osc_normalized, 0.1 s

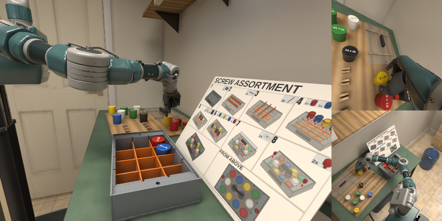R 624 -194 960, -2 -1 -100, 62 79 -2, 35, tips 15 12 124, 15 81 125, 7 44 74, -10 40 66, -21 39 60. Base. Camera 284 -881 1162, 42 88 -25, 91 -42 3

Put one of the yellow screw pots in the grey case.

[0.003, 0.002, -0.033, 0.000, 0.000, 0.000, 0.27, 0.000, 0.000, 0.000, 0.000, 0.000, 0.000, 0.000, 0.000, 0.000, 0.000, 0.000, 0.000, 0.000, 0.000, 0.000, 0.000, 0.000, 0.000]
